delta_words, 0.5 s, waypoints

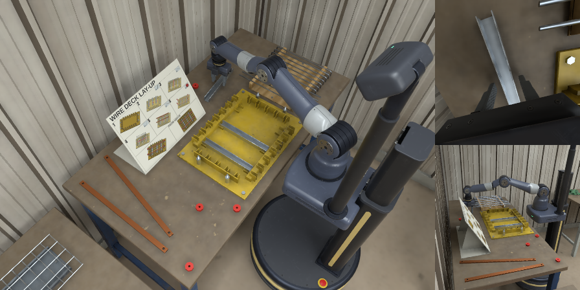R 9 1348 1351, 0 100 0, 87 0 -50, 51. Base. Camera 2220, 0 81 58, 100 0 0

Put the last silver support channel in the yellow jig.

R down 14 tipaway 0 close 43 B500500500
